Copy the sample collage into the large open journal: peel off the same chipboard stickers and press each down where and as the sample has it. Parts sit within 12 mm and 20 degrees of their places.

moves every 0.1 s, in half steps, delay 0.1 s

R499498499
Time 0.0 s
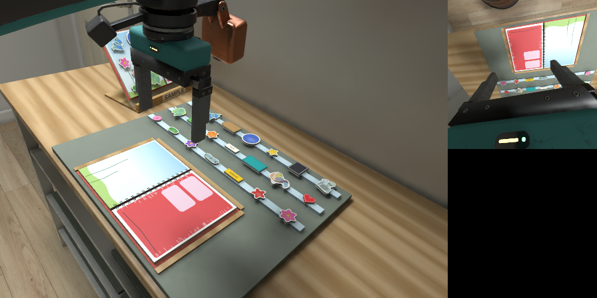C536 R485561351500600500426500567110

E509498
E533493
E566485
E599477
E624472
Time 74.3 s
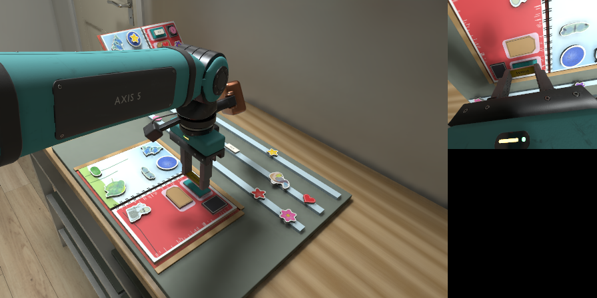C536 R489608368501600500432501573047

R421516446
R441518460
R464514474
R483508486
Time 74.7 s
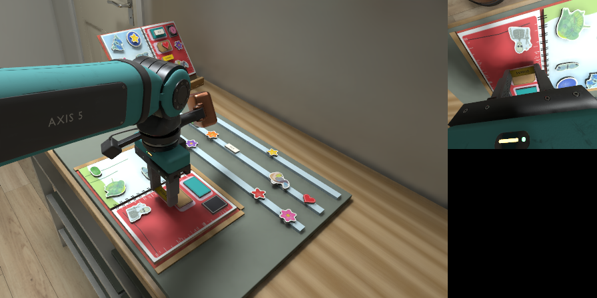C536 R478611360501600500432501573047

hold
hold
hold
R499508499501500501500
R500518500
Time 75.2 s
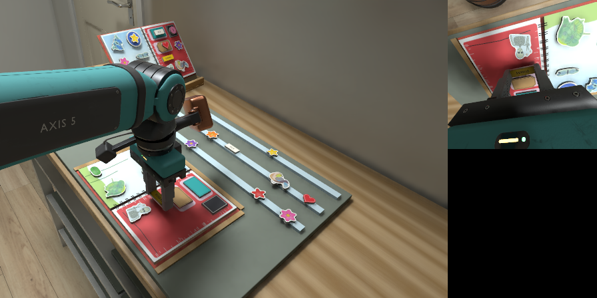C536 R477611359501600500432501573047

R500520500
R500510500500500500510
R499504499500500500507
R499498499
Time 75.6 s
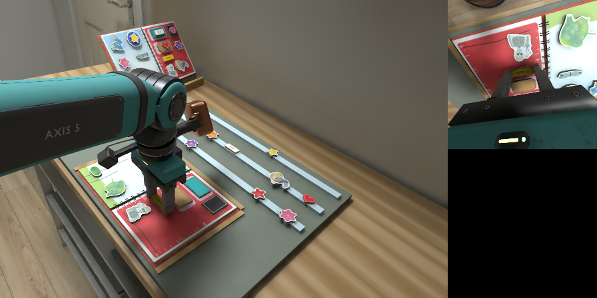C536 R477615360500600500432500573056

R500486497
R503474497501500499500
R514476497501500490500
R524486498499500480460
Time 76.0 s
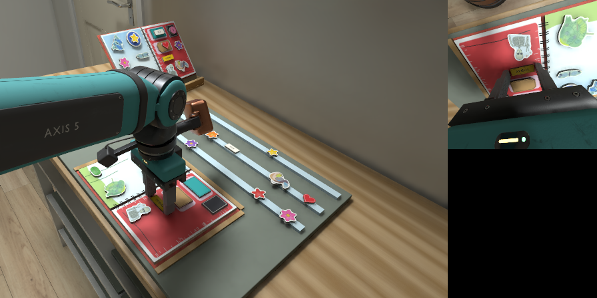C536 R477613360500600500432500573054

R520496497499500482460
R510502496499500490468
R503504497
R502504499
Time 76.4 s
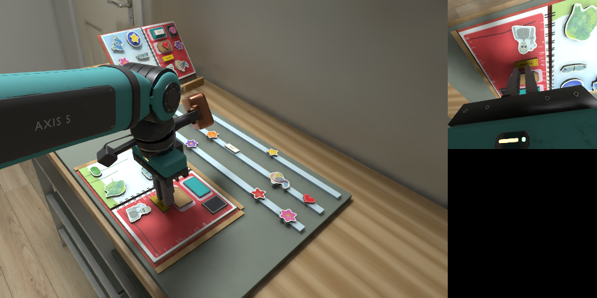C536 R480612359510600500432507573000

R500504500
R499504498
R499504498
R500504497
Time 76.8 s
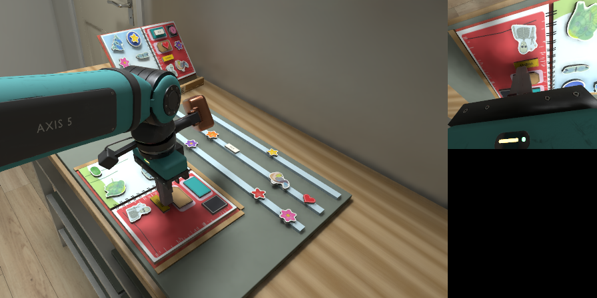C536 R481613360510600500432507573000

R500504497
R500504497
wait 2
R500488497
R499472498501500502500
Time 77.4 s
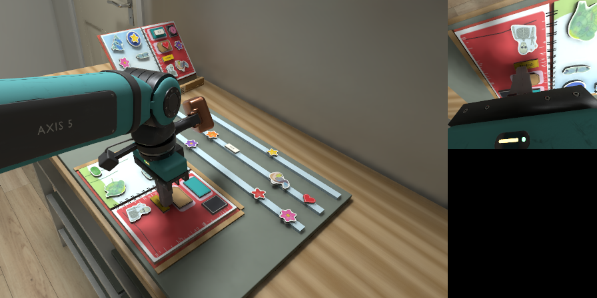C536 R481614360510600500432507573000

R501464504501500510500
R506470516503500519540
R524478540502500517540
R541480563500500508540
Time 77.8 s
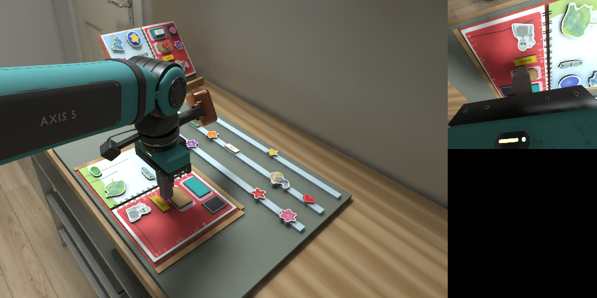C536 R481609361504600501432502573000

R558486586499500501531
R568492599500500500500
R575496607
R575496610
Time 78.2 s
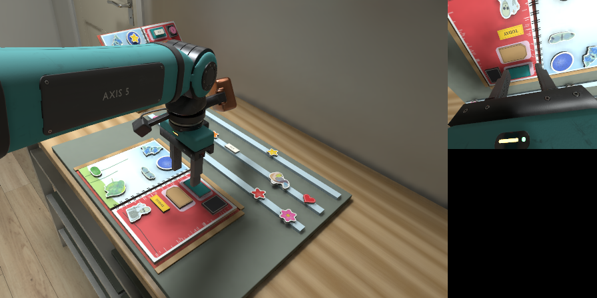C536 R492606378500600500432500573052

R575496610
R574498608
R571506603
R565516594
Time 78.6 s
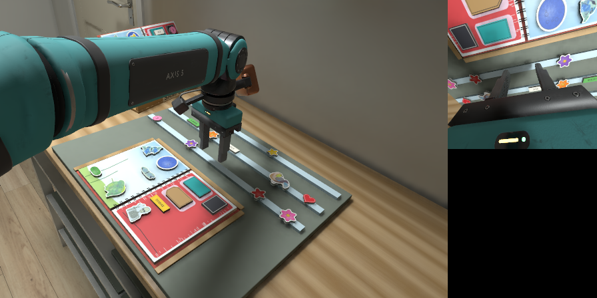C536 R505606396500600500432500573052

R552520574
R535520550
R519512523
hold
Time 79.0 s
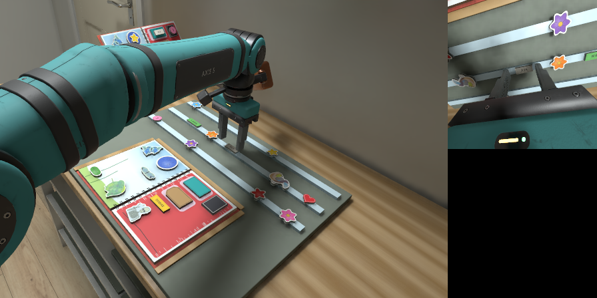C536 R515610412500600500432500573052

hold
hold
R499516499
R499532499499500501500
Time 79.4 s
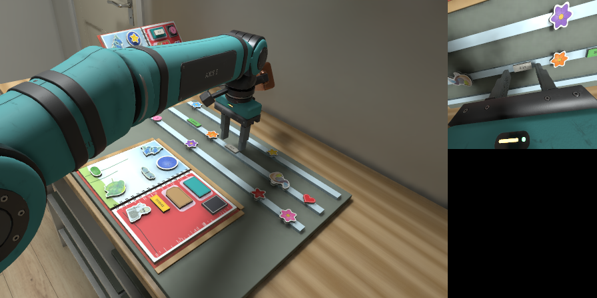C536 R516612412500600501432500573052

R499530499
hold
hold
hold
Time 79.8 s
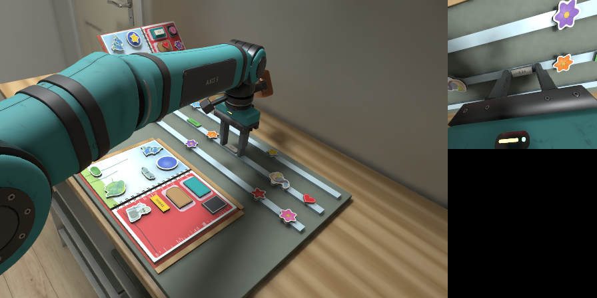C536 R515616412500600500432500573052

R500498497500500500460
R500498497500500500460
R500498497500500500460
R500496497500500500490
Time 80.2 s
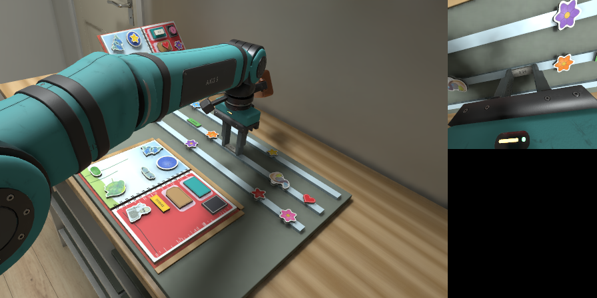C536 R515616412500600500432500573039

R500492497500500500490
R500482497500500500490
R497472494
R494462486
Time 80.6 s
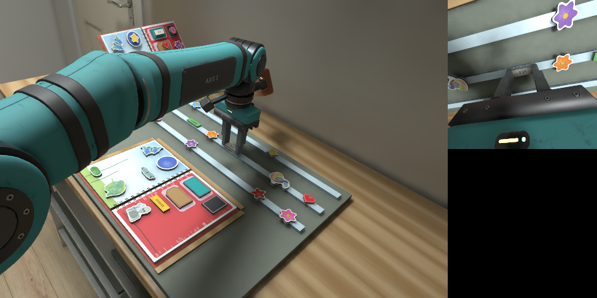C536 R515614412500600499432500573039

R486458471
R475456450
R463464428
R452478410
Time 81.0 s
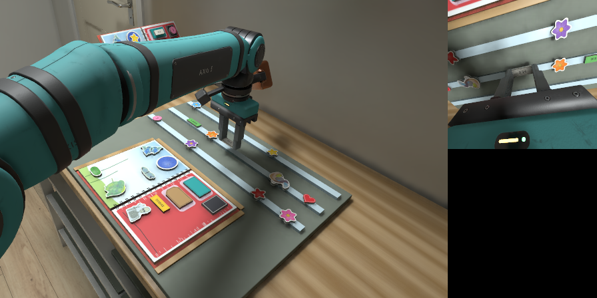C536 R512607406500600500432500573039

R445490400
R444496396
R444500399
R449508403
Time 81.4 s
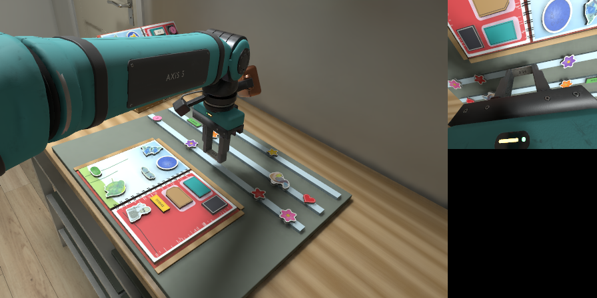C536 R502606388500600500432500573039

R458514419
R468516440
R479514464
hold
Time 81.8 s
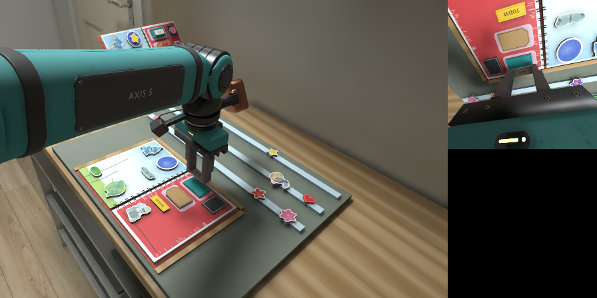C536 R495609374500600500432500573039

hold
R500498497
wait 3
R500510497503500500500
R500522497
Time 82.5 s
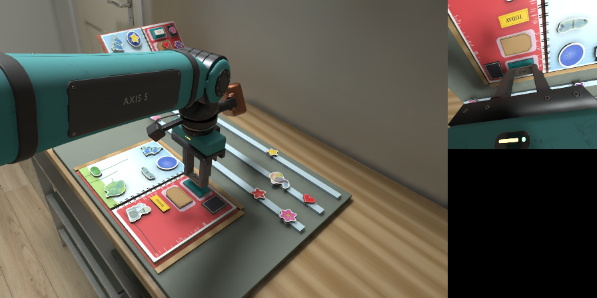C536 R494609374500600500432500573039

R500522497
R501512499500502500510
R501504499500500500507
R500498497
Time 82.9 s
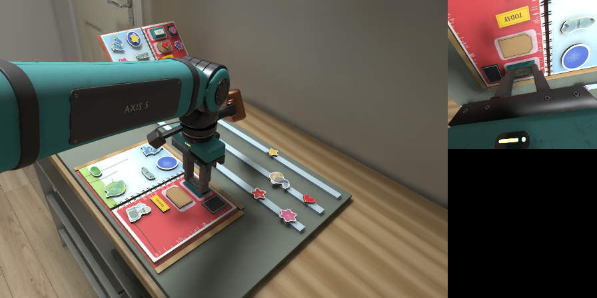C536 R494613373500600501432499573043

R499486499
R501474499500500497500
R513476498500500489500
R523486497499500480460
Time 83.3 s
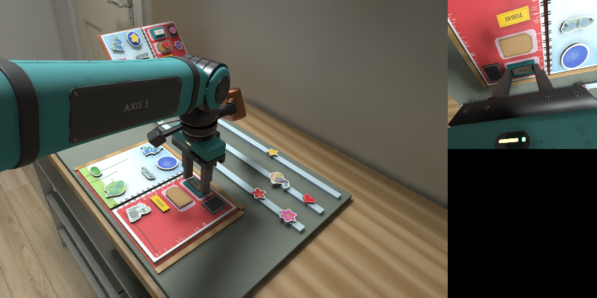C536 R495611374501600500432500573046

R520496497500500483460
R510500496499500490476
R503502497
R500504497
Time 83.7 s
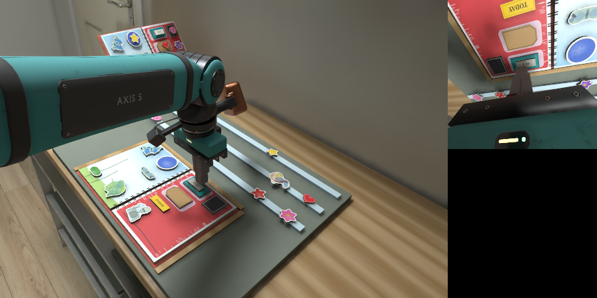C536 R498610373509600500432506573000

R499504498
R499504498
R499504498
R500504497
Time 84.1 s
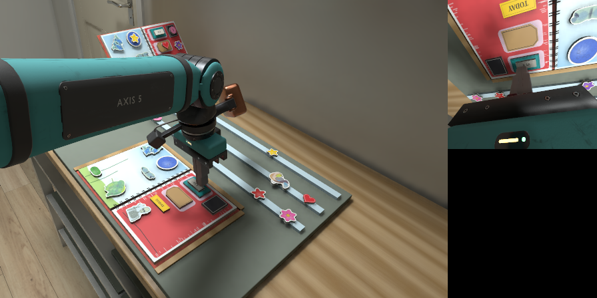C536 R498612373510600500432507573000

R500504497
R500504497
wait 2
R500488497
R502472499501500502500
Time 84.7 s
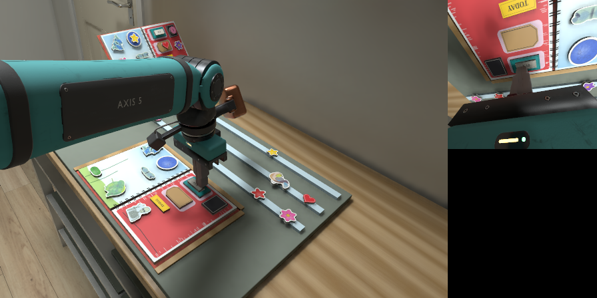C536 R498612373510600500432507573000

R503464503501500510500
R511470509501500520540
R531478526502500517540
R553480544501500510540
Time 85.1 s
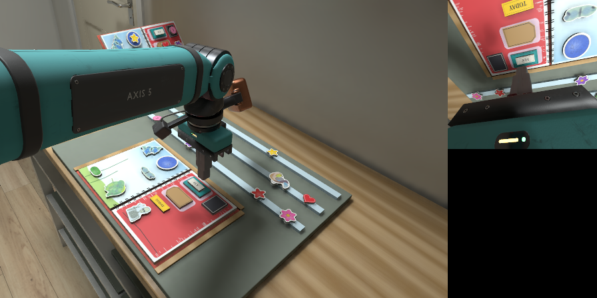C536 R500607376501600501432500573019

R573484560500500503522
R588492570
R594498575
R596498576
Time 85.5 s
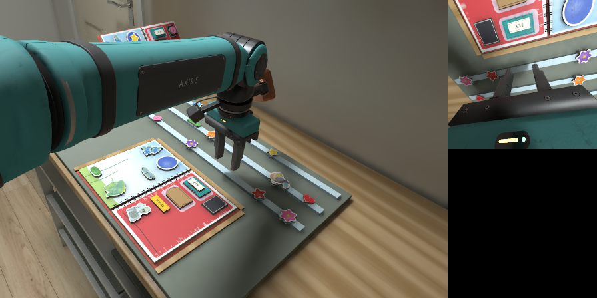C536 R513605386500600500432499573041

R596496573
R595498574
R592510571
R583522566
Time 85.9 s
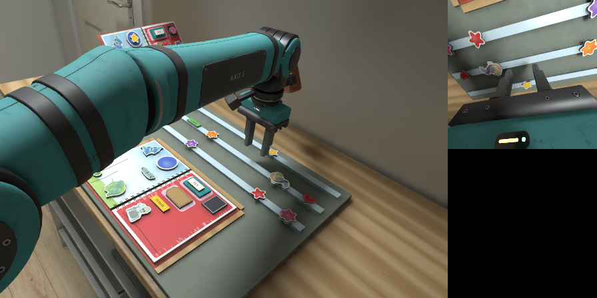C536 R533605402499600500432499573041

R564528551
R544528535
R523516516
hold
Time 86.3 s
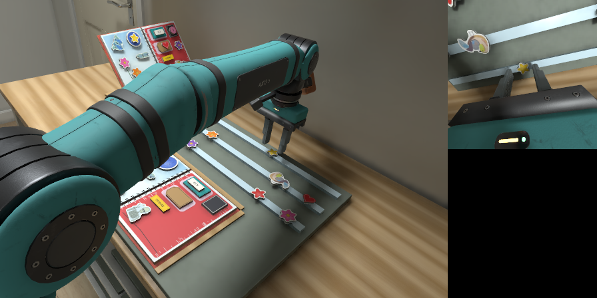C536 R542610410499600500432499573041

R501498499
hold
R499498499
R499500499
R497516500
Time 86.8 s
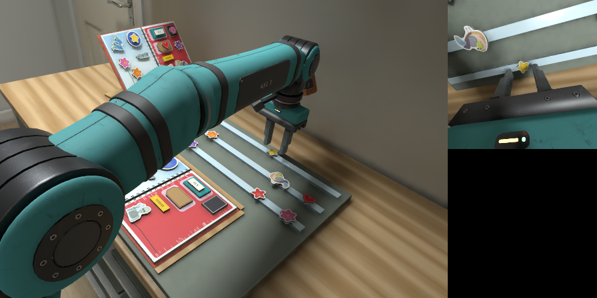C536 R543611410500600500432500573041

R496532499499500499500
R496528499
R497514497500500500460
hold
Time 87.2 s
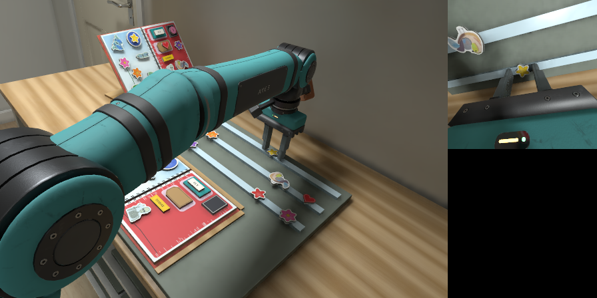C536 R542616410500600500432500573041

hold
hold
R500496500
R500488500
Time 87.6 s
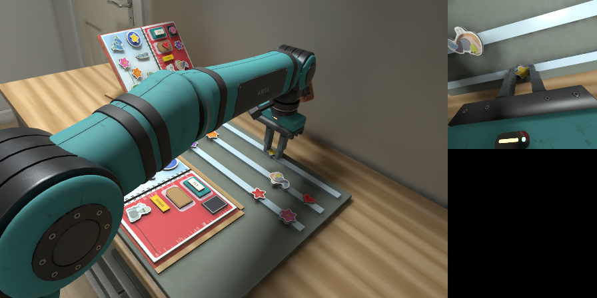C536 R542616410500600500432500573028

R497478497
R489466495
R476460491
R447456483
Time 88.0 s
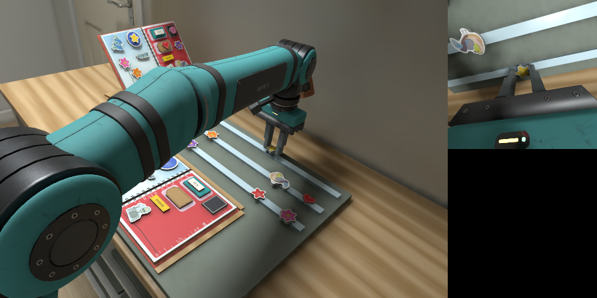C536 R541612410500600500432500573028

R419458476
R389468470500502500500
R372484464
R360496462
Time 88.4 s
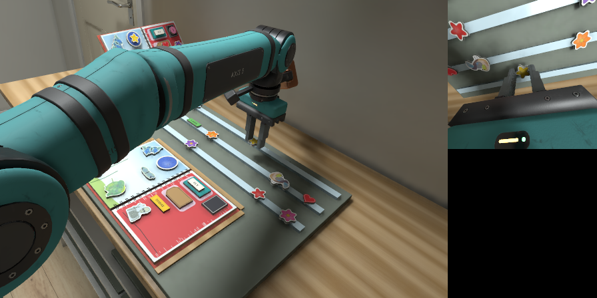C536 R525606406500600500432500574028

R359498461
R358498461
R361498461
R366504462
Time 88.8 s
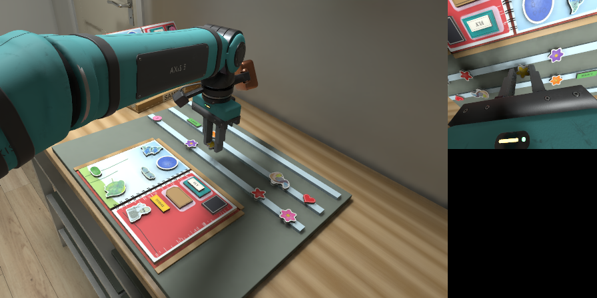C536 R496606398501600500433500574028

R377510465
R406516472
R436518481
R467512488
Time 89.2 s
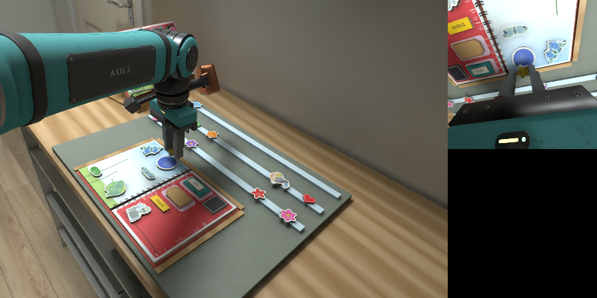C536 R477609393500600500433500574028

R486504495500502500500
hold
R500496497
hold
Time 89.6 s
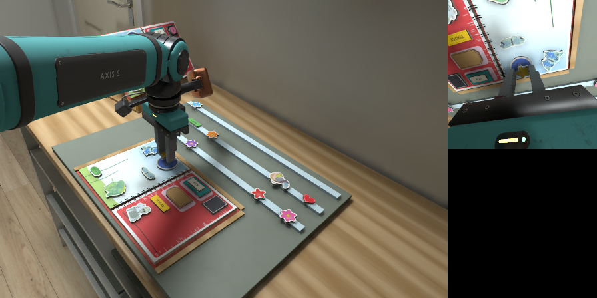C536 R476610393500600500433500574028

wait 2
R501508499500498500500
R503520497
R503520497501498501500
R503512497501500501510
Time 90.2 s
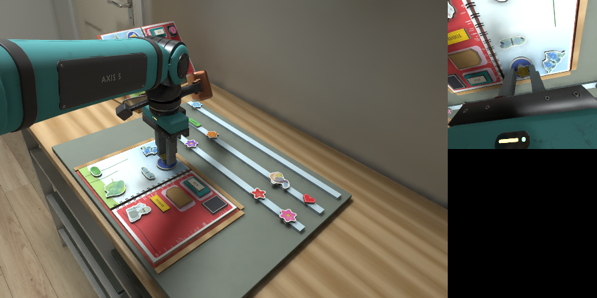C536 R476613393500600500432500574028

R500504497500500500507
R500498497500500500500
R500486497
R503472497501500499500
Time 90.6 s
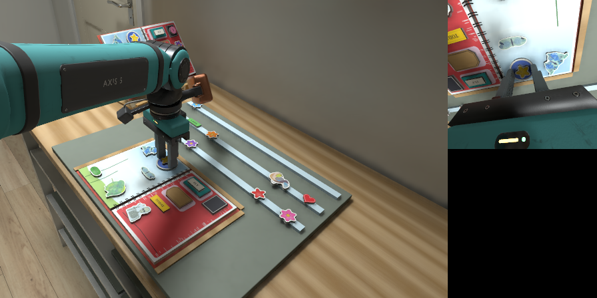C536 R476613393500600500432500574035

R513474498500500489500
R523486499499500480465
R520500500500500483500
R513506499
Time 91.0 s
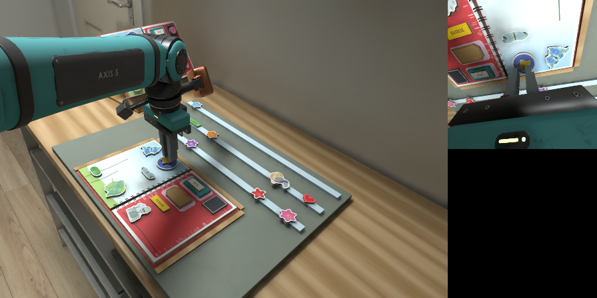C536 R479610393509600500433506574000

R504506496500500497500
R502506496
R500504497
R499504498
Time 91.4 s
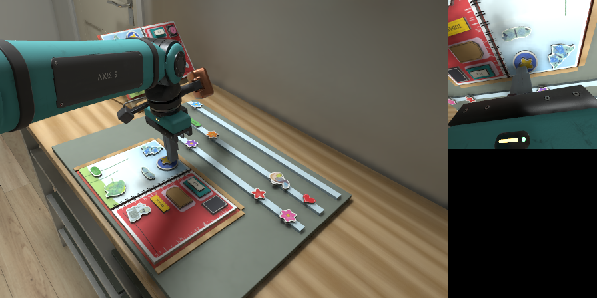C536 R480612393510600500433507574000

R499504498
R500504497
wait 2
R500488497
R500472500500500503500
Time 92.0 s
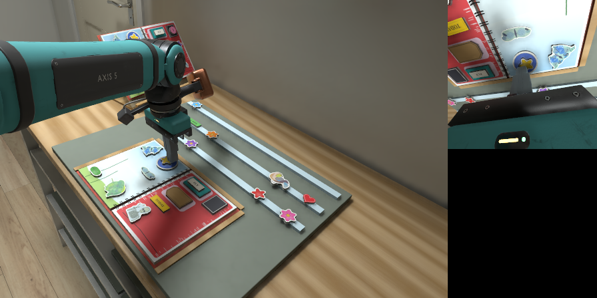C536 R480612393510600500433507574000

R502464506499496511500
R509470516500490518540
R526478541499480517540
R545480565500470508540
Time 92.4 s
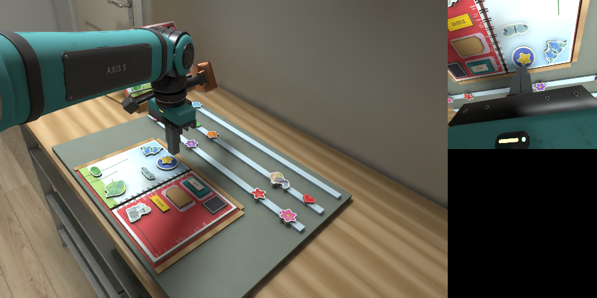C536 R481607396501600500428501569021

R562484590500460503525
R575492604501452502500
R577508608501450502500
R571522599500454500500
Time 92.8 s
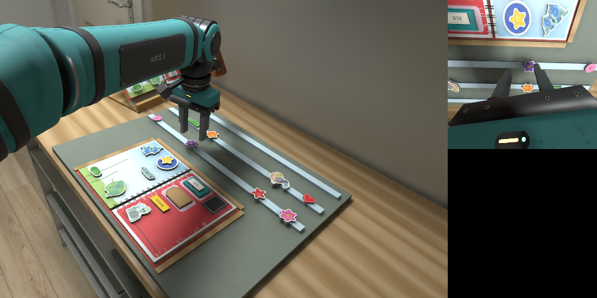C536 R494606415499600500411500547046

R555528577502464499500
R539528553502474499500
R521516526
hold
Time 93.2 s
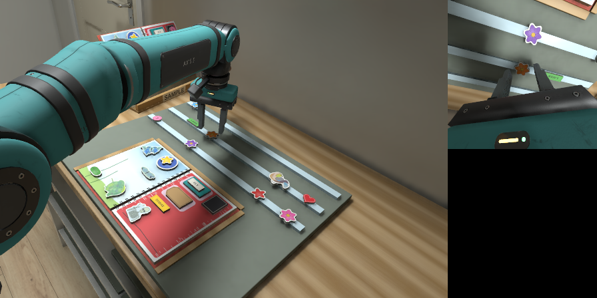C536 R502611426500600500404500529046

hold
hold
R499516498
R499532498
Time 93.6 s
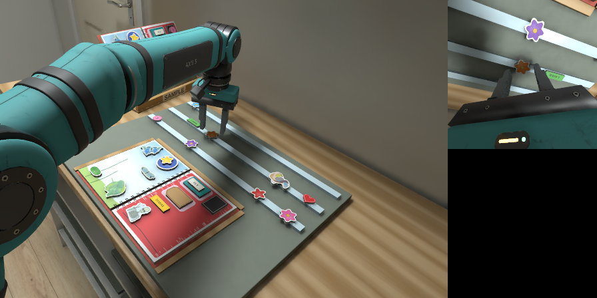C536 R502612427500600500404500529046

R499530498
R499512496500500500460
R499498496500500500460
R499498496500500500460
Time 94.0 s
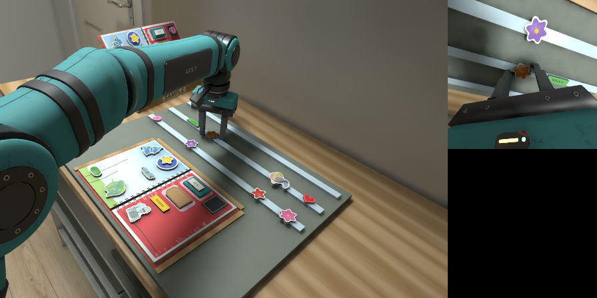C536 R502616427500600500404500529046

R499498498
hold
R499496498502500499460
R499496498
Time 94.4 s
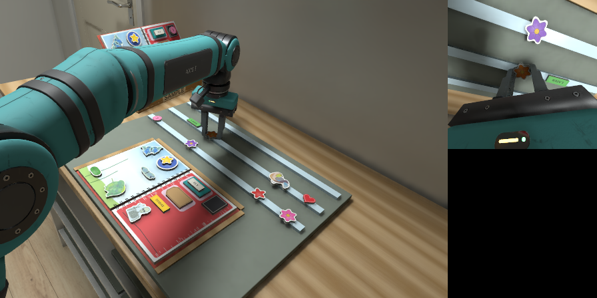C536 R502616427500600500404500529033

hold
R501496498
R501488498
R499478496
R491466490
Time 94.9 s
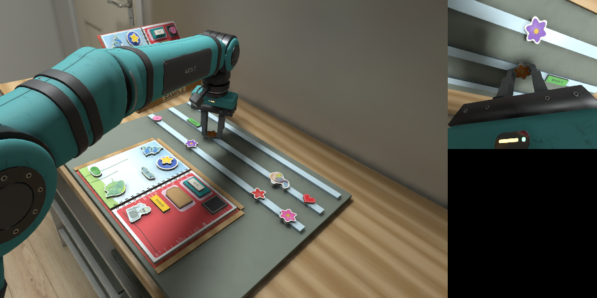C536 R502615427500600500404500529033

R480460481
R458460464
R438466445
R413478425
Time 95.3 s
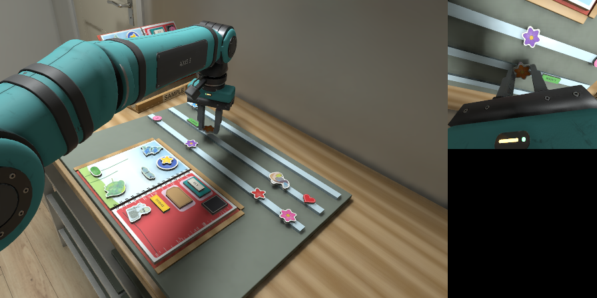C536 R499610424500600501404500529033

R400488413
R390496407
R390498407
R388498407
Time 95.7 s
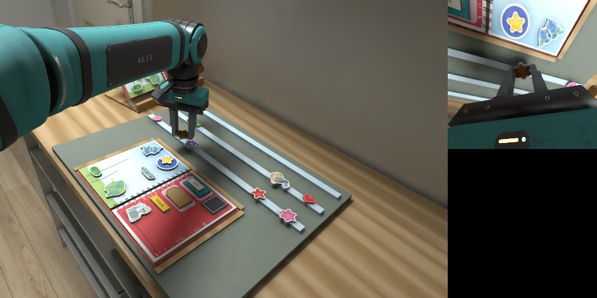C536 R479607407501600501404500529033

R390498407
R393504410
R404512419
R426516436
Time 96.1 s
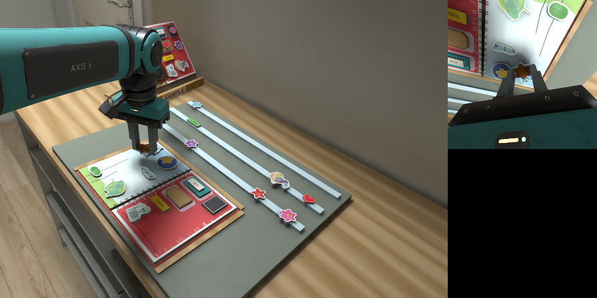C536 R458608391501600501404500529033

R450516456
R474510476
hold
hold
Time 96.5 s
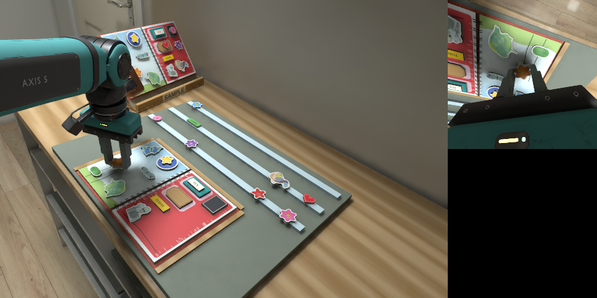C536 R450611384500600501404500529033

hold
R499510496498500501500
R499522496
R499522498
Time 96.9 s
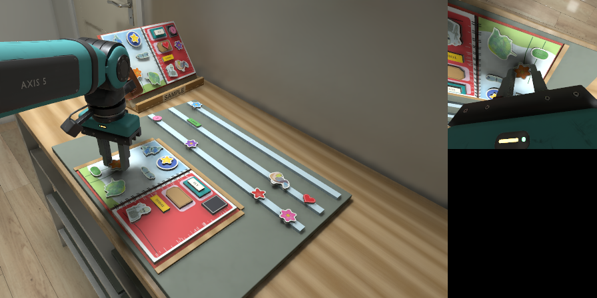C536 R449613384500600500404500529033

R501510497500500500510
R501502497500500500507
R499498498
R499486498
